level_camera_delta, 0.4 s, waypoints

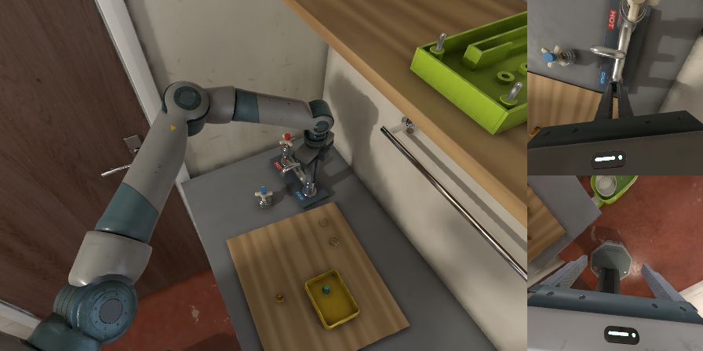R -136 629 -161, 0 100 0, -36 0 -93, 128. L 112 856 643, 0 100 0, 68 0 74, 11. Camera 956, -4 79 61, 100 5 0

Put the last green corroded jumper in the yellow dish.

R501500500500500500500 L500471498500500500490
